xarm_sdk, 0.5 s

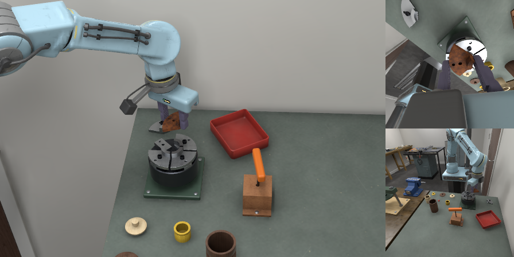R 583 303 147, 2 2 -100, 87 -49 1, 40. Camera 784 -719 1058, -10 73 -68, 99 10 -5
arm.set_servo_cartesian([583.3, 303.0, 146.6, 179.3, -1.6, 60.8])
arm.set_gripper_position(475)

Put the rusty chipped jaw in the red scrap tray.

arm.set_servo_cartesian([659.7, 336.0, 102.5, 173.0, -1.0, 111.9])
arm.set_gripper_position(362)
